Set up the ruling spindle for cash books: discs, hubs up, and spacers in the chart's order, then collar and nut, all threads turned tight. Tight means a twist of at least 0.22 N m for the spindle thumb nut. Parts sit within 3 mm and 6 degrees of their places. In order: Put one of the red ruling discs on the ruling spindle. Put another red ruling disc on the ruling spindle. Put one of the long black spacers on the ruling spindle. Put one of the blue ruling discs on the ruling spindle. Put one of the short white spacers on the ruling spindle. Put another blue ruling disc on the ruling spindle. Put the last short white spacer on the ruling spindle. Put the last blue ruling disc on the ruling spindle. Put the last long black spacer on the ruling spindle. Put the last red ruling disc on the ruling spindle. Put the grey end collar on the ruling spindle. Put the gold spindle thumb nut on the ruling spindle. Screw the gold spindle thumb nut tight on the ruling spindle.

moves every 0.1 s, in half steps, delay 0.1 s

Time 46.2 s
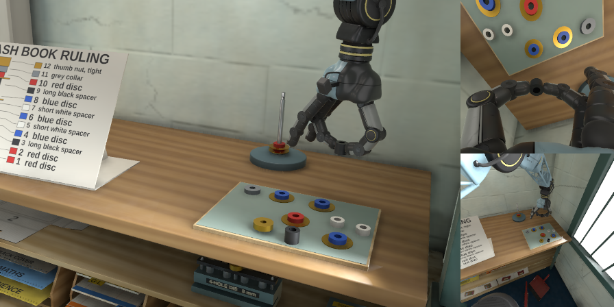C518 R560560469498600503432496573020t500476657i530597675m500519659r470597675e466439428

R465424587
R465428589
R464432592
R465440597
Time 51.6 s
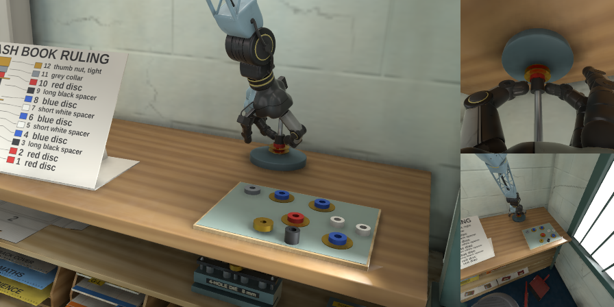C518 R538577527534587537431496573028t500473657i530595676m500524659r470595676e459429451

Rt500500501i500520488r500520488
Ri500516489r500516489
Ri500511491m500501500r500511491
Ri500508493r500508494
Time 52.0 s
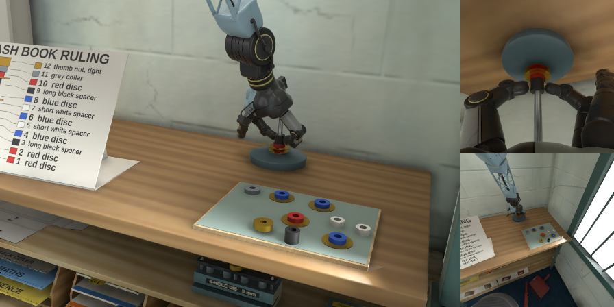C518 R538577527534587537431496572029t500473658i530616664m500524660r470616664e459429451

R500490500t500499500m500502500r500505496
R500472500i500503498
R500452500497500503500
R500440500494500509500t500499500
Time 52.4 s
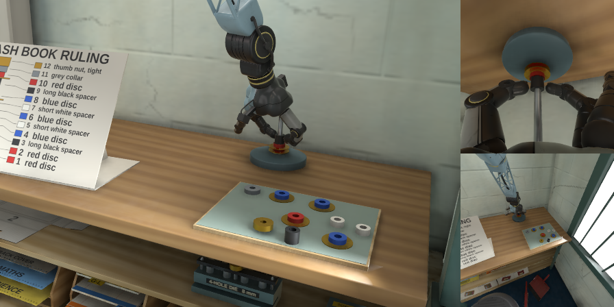C518 R538575527534587537431496572031t500472658i530624657m500526660r470625657e458427451

R502434502486500515500
R503432503481500522500
R503428507476500527500
R503428503473500531500
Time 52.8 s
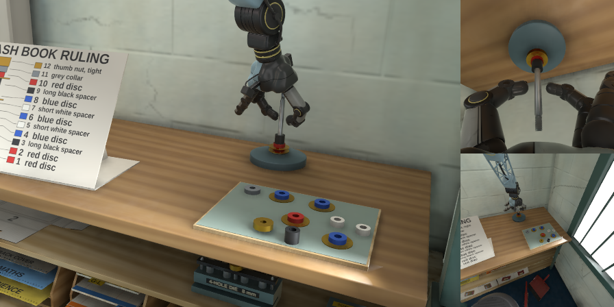C518 R538560528524593528432496573032t500472658i530625657m500526660r470625657e455421449

R503430505473500529500
R502436502476500526500
R498444491481500522500t500499500m500501500
R494450470483500521500
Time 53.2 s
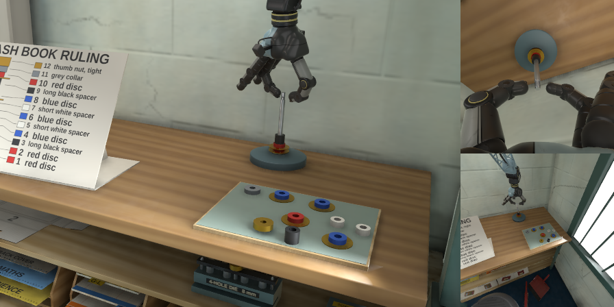C518 R538548528508599513432496573032t500472658i530625657m500526660r470625657e455423454

R489472445486500515500
R487504419490500508500t500499500
R487534401495500505500
R492546394
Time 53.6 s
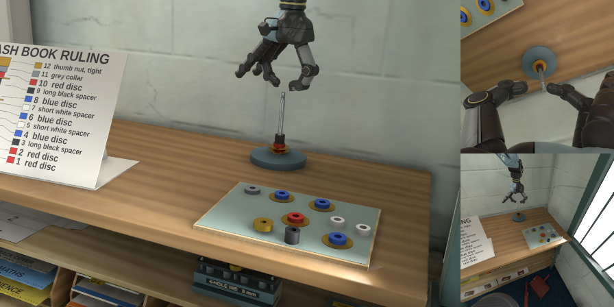C518 R536543518498600504433496574033t500471658i530625657m500527660r470625657e455422452

R496550397
R495552401
R494556403
R494560403
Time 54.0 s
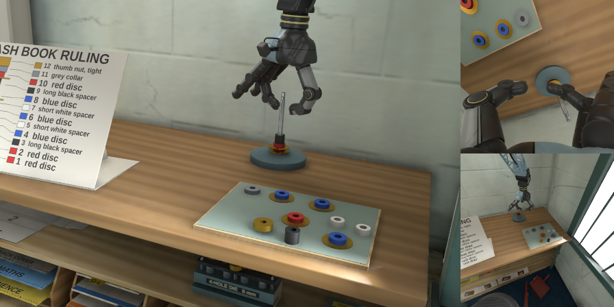C518 R535554495497600503432496574034t500471658i530625657m500527660r470625657e457420438

R496562405
R496564407
R497566411
R497570420
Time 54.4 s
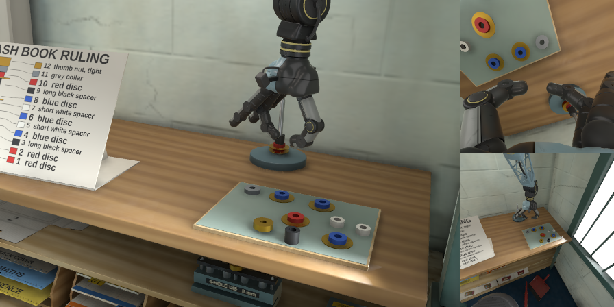C518 R534565478497600504433495574034t500471658i530625657m500527660r470625657e458422430

R499564440
R497554469
R498536489
hold
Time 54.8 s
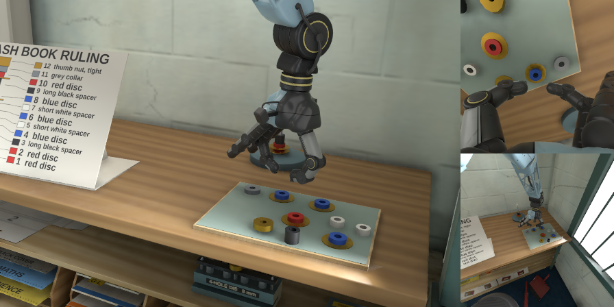C518 R534578465497600504432495574034t500471658i530625657m500527660r470625657e462428424

R500504500
hold
R500500500
hold
hold
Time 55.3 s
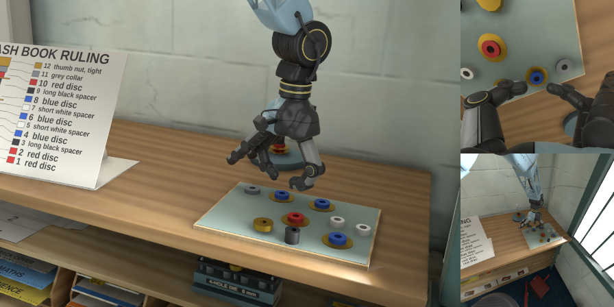C518 R534580465497600504433495574034t500471658i530625657m500527660r470625657e462430424

hold
R498512500
R496524499
R496530499
R500524500t500502501m500498500
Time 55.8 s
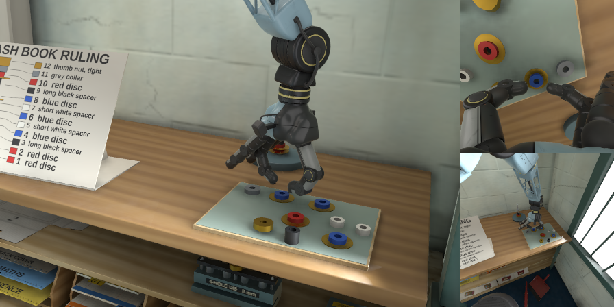C518 R533583465497600503433495574034t500471658i530625657m500527660r470625657e463431425

R500516500t500505501m500495500
R500508500t500505500m500495500
Rt500504500m500495500
Rt500503500m500495500
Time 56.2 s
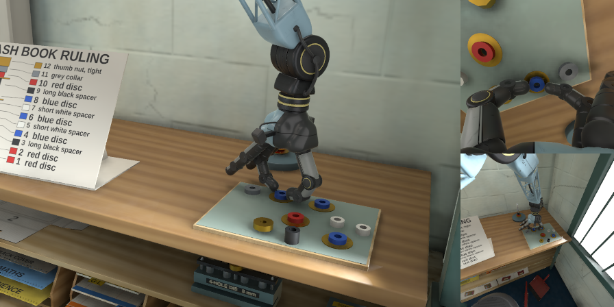C518 R533586465497600503433495574025t500475658i530625657m500523660r470625657e464434425

Rt500503500m500495500
Rt500499499m500499499
Rt500500498i500499501m500496498r500499501
Rt500502497i500496503m500494496r500496504
Rt500504497i500491507m500492496r500491507
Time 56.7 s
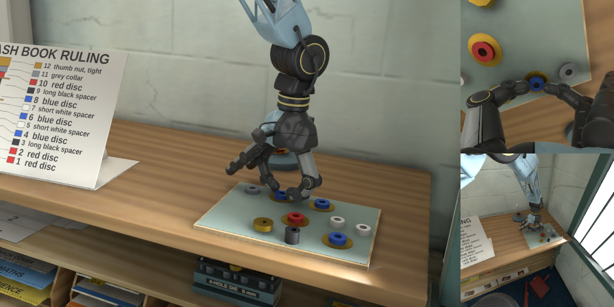C518 R533586465497600504433495574022t500475658i530624658m500520660r470624658e464433425

R500494500r500491507
R500486500t500506498i500492506r500492506
R499468504i500492506r500492506
R500450510i500492505r500492505
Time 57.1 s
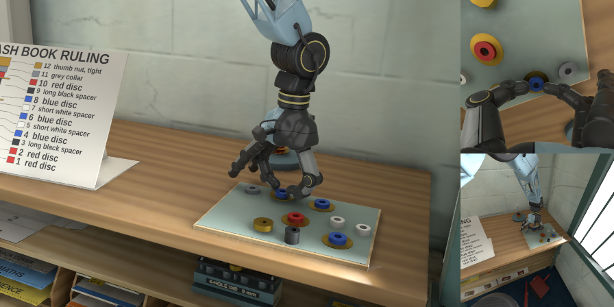C518 R533584465497600503433495574022t500475658i530614665m500520660r470614666e464433425

R502434529i500492505r500492505
R507424555i500492505r500492505
R508424577i500492505r500492505
R510424588i500492505r500493504
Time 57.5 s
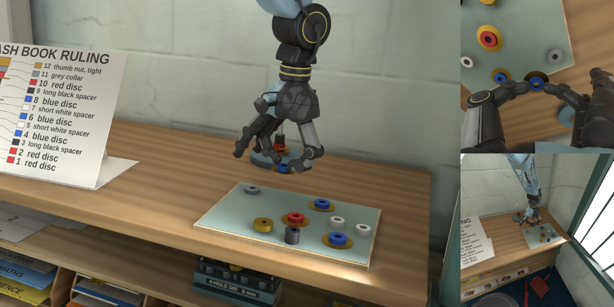C518 R534569475497600504432496574022t500475658i530603672m500520660r470603673e460424429

R507428590
R509426590
R507426590
R509428592i500501499r500499500
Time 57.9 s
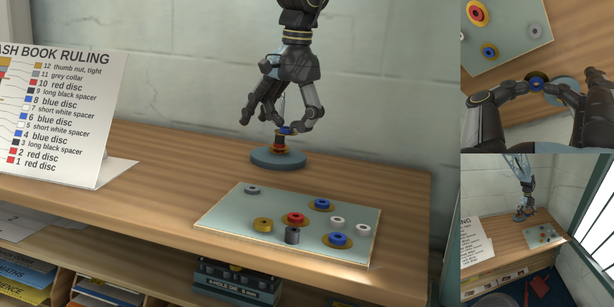C518 R536556490497600503433496574022t500475658i530598676m500520660r470599675e457421436

R509430592
R509432592i500500499r500498500
R509432592i500498500r500497501
R509430592i500497501
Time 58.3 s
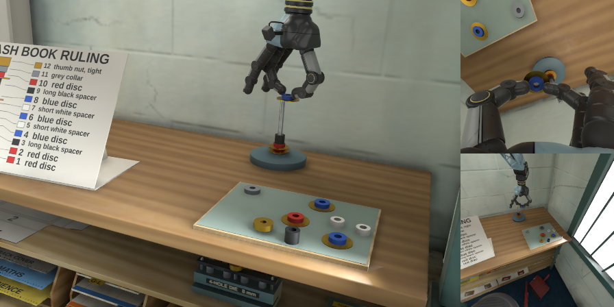C518 R538542509497600503433496574022t500475658i530598675m500520660r470597675e455420446

R508436586
R506452577
R504480556
R503510533
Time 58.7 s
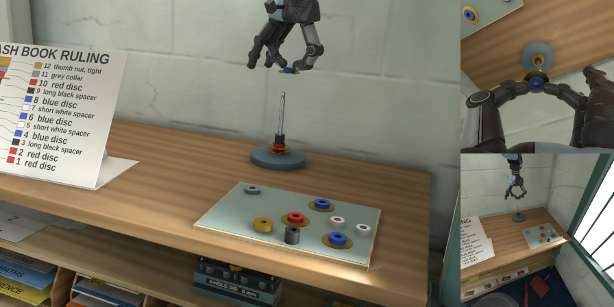C518 R539530526497600503433496574022t500475658i530595676m500520660r470595676e454422456

R503522513
hold
hold
hold
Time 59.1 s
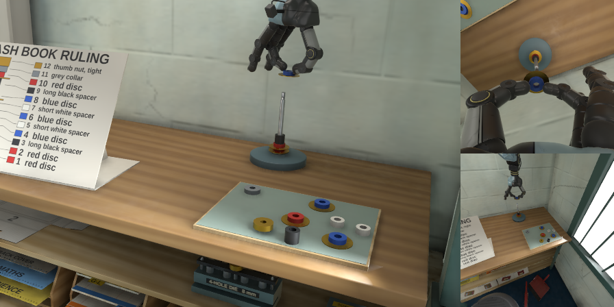C518 R540533528497600503433496574022t500475658i530595676m500520660r470595676e455426460

hold
hold
R495518497
R489534494
R488546491
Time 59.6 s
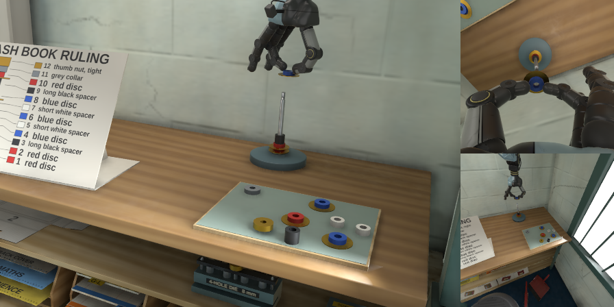C518 R539534528497600503433496574022t500475658i530595676m500520660r470595676e455426460

R490542492
R493532496
R496520499
R498516500
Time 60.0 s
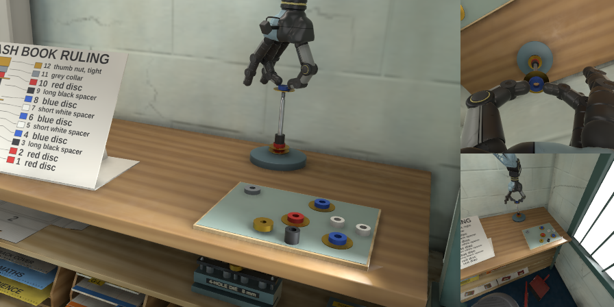C518 R537543527497600503433496574022t500475658i530595676m500520660r470595676e456427459

R498520500
R500524500
R500530500
R500538500
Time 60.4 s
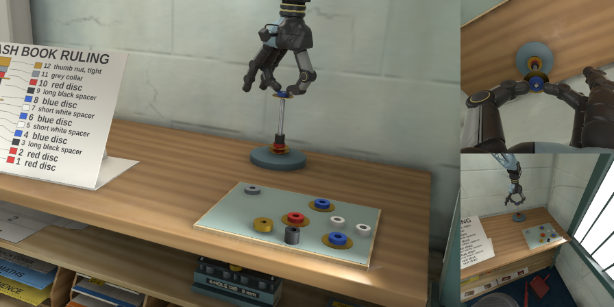C518 R537547527497600503433496574022t500475658i530595676m500520660r470595676e457429459

R500546500
R500556500
R500566500
R500570498
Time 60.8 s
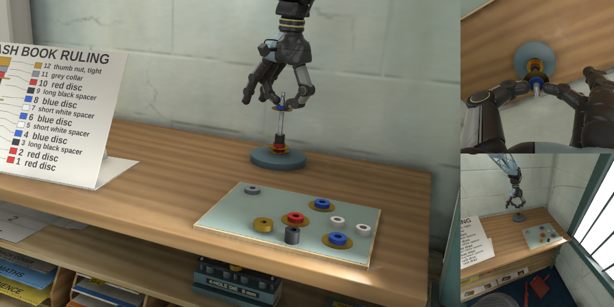C518 R537558527497600503433495574022t500475658i530595676m500520660r470595676e459435461

R500564500
R500548500
R500530500
R500514500
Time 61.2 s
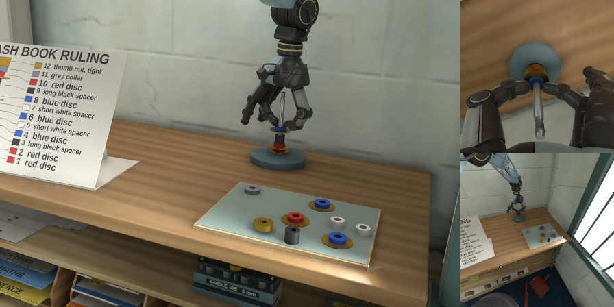C518 R537569527497600503433495574022t500475658i530595676m500520660r470595676e462441462

R500506500t500504498i500499500m500494497
Rt500501499i500499500m500498499
Rt500499500i500501500m500501500
Ri500501500
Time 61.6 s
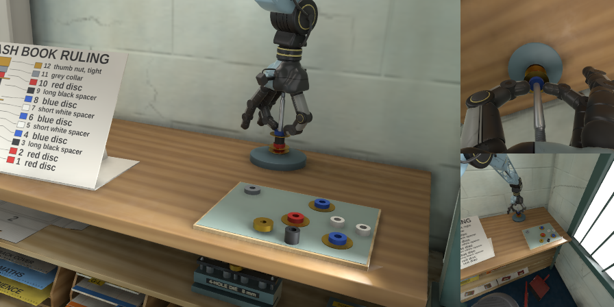C518 R537570527497600503433496574022t500475658i530594676m500520660r470595676e462442462

Rt500498500m500501500
Rm500502500
Rt500497500m500503500
Rt500498500i500505497m500504500r500505497
Rt500499500i500516491r500516491
Ri500520488r500520488
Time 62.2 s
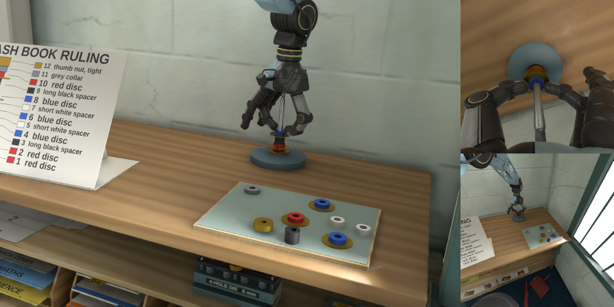C518 R537571527497600503433495574029t500472658i530598675m500524660r470597675e462442462

Ri500519488r500519488
Rt500501500i500513491r500515490
Ri500509493
Rr500506495
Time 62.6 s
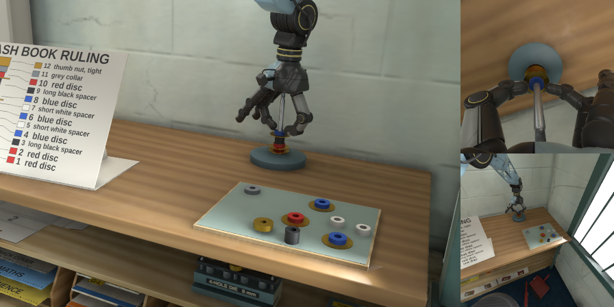C518 R537571527497600503433495574030t500472658i530619662m500525660r470619662e462442462

Ri500502498
Ri500503497
R500488500t500498500m500501500
R498468500i500504496
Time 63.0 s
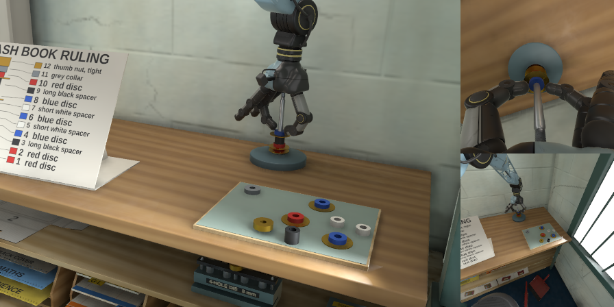C518 R537571527497600503433495574029t500473658i530622660m500525660r470624657e462442462

R498438500m500501500
R500408500e485452484
R503390497t500501500i500504496m500499500e481446482
R506386493500502500500i500503497e479446481
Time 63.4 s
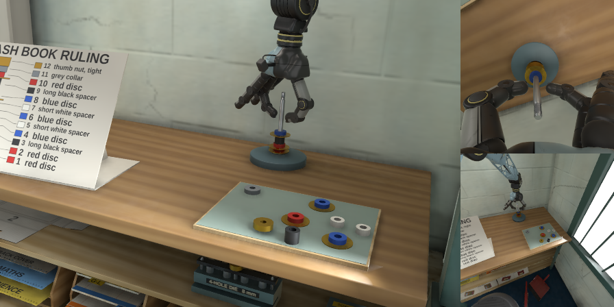C518 R537557527497600504432496574032t500471658i530622660m500526660r470624657e458432459

R516406473500510500500
R535436444500518502500
R550472412500526502500
R555498397500528502500
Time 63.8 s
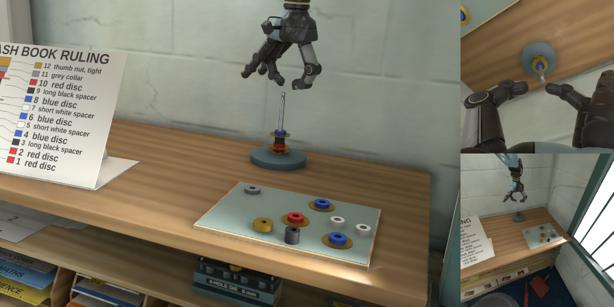C518 R542540519498600504439496579030t500472658i530621660m500525660r470625657e457426453

R549512394500530500500i500503497
R544522393500530500500
R538530390500528500500
R530538388500526500500i500503497
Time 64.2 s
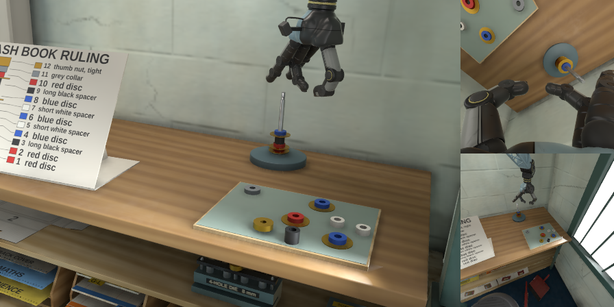C518 R551542501498600504455495589030t500472658i530620661m500525660r470625657e459427446

R524542391500526500500
R519548392498526500500i500503497
R519552394498526500500i500503497
R518554396500526500500i500503497
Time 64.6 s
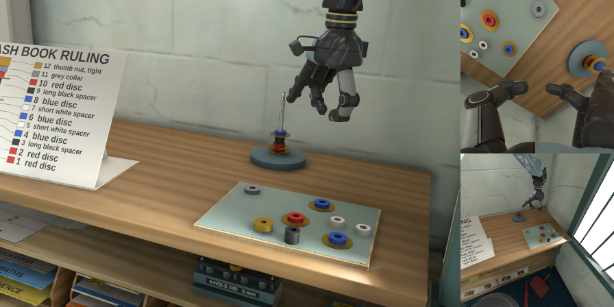C518 R556550478498600504472495596030t500472658i530619662m500525660r470625657e461429436

R519552394500526500500i500503497
R519552392500526498500i500503497
R521550394500526498500
R521550392498524500500i500505496
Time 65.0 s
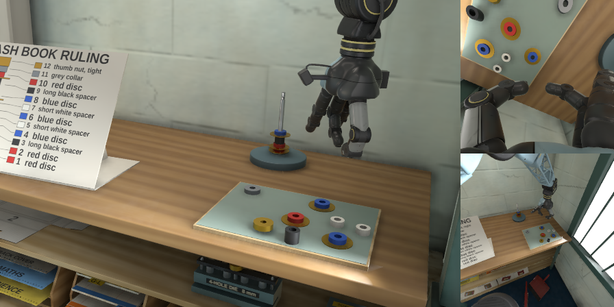C518 R560561457499600505490495599030t500472658i530616664m500525660r470625657e464433427

R522550398500522500500i500506495
R520560406500520500500
R514560425500514500500i500505496
R507554457498508498500i500505496
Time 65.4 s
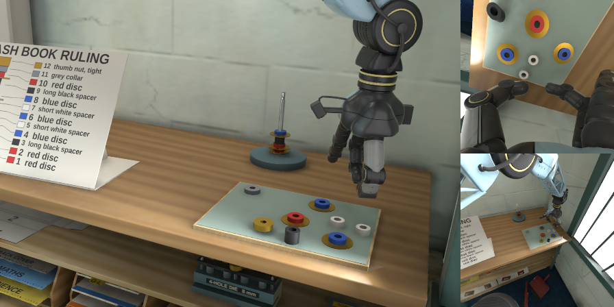C518 R565572436500600505506495600030t500472658i530619662m500525660r470625657e467442418

R503536484i500505496
R501516496i500503497
R500504498500500500500
R500500500
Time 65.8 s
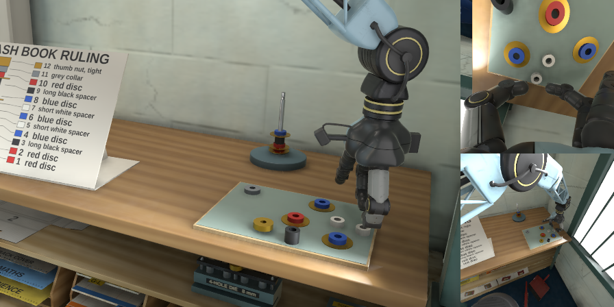C518 R566580431501600504510496599030t500472658i530623658m500525660r470625657e469447415

hold
hold
hold
R498512502
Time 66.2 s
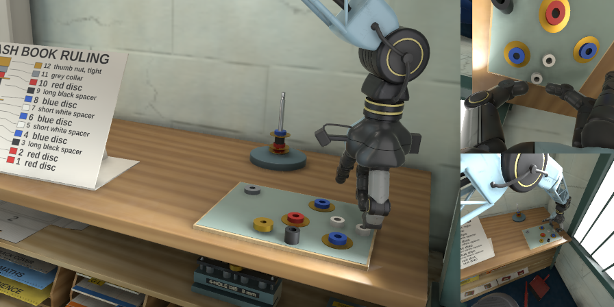C518 R566580431500600505510495599030t500472658i530624657m500525660r470625657e469448415

R497522503
R497528503
R502524500t500502500m500498500
R500516498t500505500m500495500
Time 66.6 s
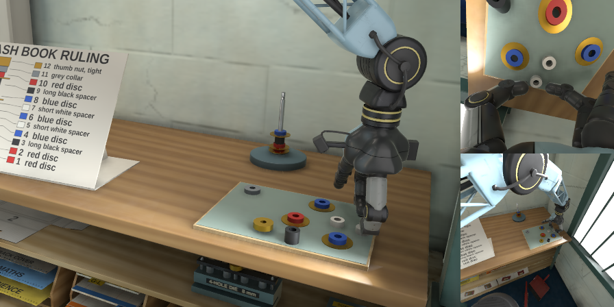C518 R566584431500600505510495599030t500472658i530625657m500525660r470625657e470451416

Rt500508500m500495500
Rt500504500m500495500
R498500500t500503500m500495500
Rt500502500m500495500
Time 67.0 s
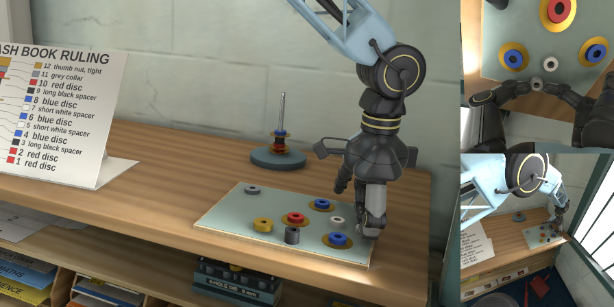C518 R566586431500600505510495599019t500478658i530625657m500520660r470625657e470451416

Rt500503500
Rt500500499m500498499
Rt500501498i500496504m500495497r500496504
Rt500503497i500493506m500492495r500493506
R500494502i500493506r500493506
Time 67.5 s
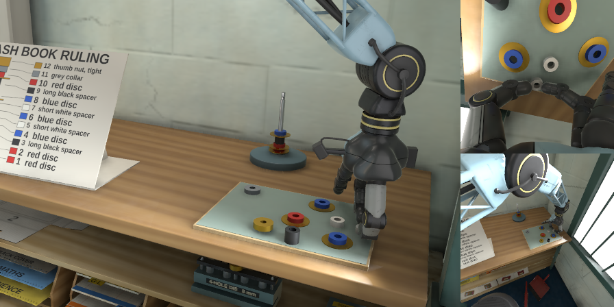C518 R566586431500600505510495599017t500478658i530624657m500518660r470624657e470451416

R500484502t500505497i500492506m500492496r500492506
R499468506i500492506r500492506
R495448513500496500500i500492506r500492506
R490434537500490500500i500492505r500492505
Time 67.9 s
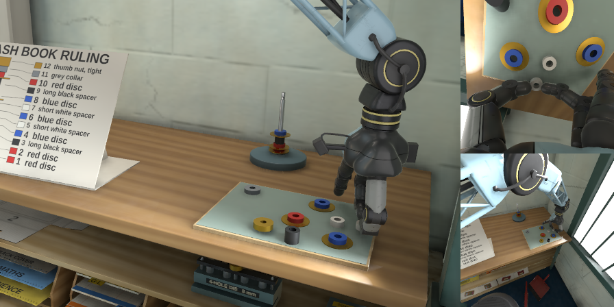C518 R565583431500600504510496599017t500477658i530614665m500517660r470614665e470449416

R484428566500484500500i500492505r500492505
R478432591500478500500i500493504r500493504
R476436601500474500500i500493504r500493504
R474442601500474502500
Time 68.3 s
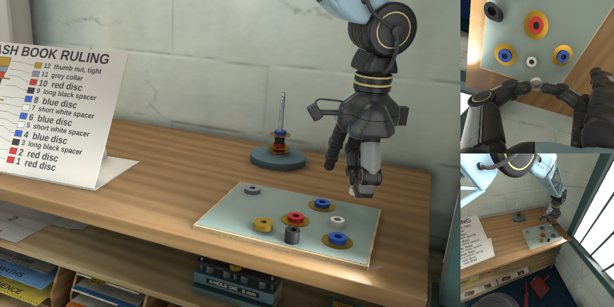C518 R563570443501600505499495600017t500478658i530605671m500517660r470605672e466438420

R474442601500474502500i500495502r500495502
R476440601500474500500
R476438601500474500500i500496501r500497501
R476440601500474502500i500496502r500496502
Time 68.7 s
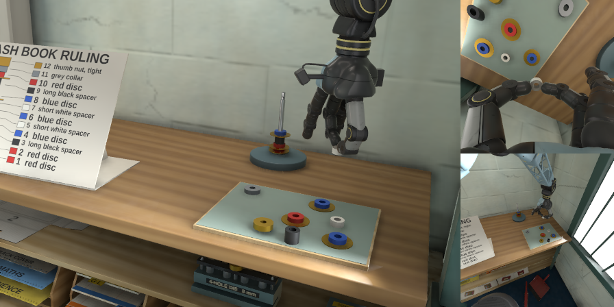C518 R557556465500600504479496598017t500478658i530598675m500517660r470598675e461428431

R476442603500474502500
R474446603500474500500
R472446602500474500500
R469452606500474502500
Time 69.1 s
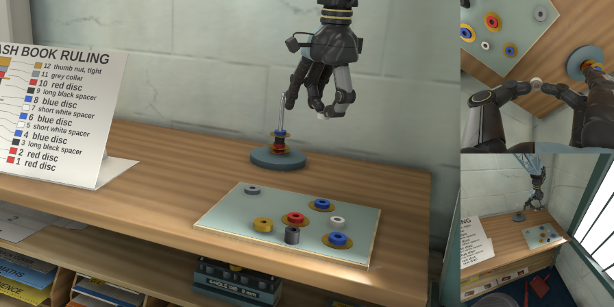C518 R552545486499600504461496592017t500478658i530595676m500517660r470595677e458423441

R471456606500474502500
R469460608502474500500e489496541
R465460607502474500500e489496541
R465466605500476500500e490500545
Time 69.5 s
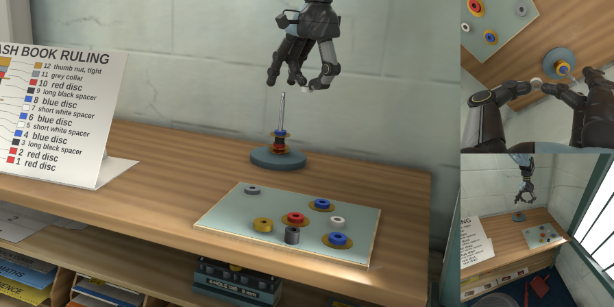C518 R545536507498600504445496583017t500478658i530594677m500517660r470594677e456422450

R466478603500476500500
R470500584500480500500
R482520547500488500500
R494526519
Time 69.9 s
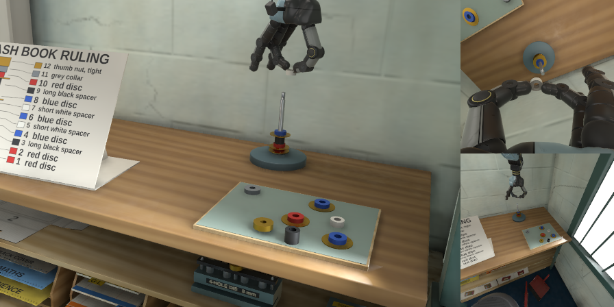C518 R539532525497600503434496575017t500478658i530594677m500517660r470594677e455423457

hold
R500504502
R498500500
hold
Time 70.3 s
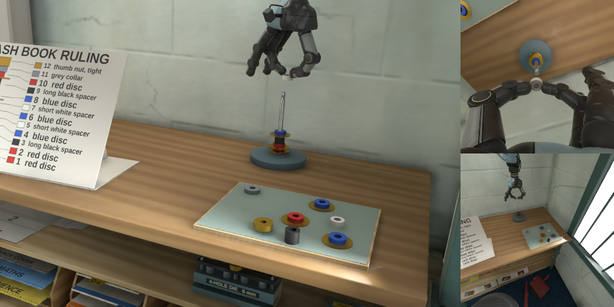C518 R539536527497600503432496573017t500478658i530594677m500517660r470594677e455425459

hold
hold
hold
R495516497
R491532496
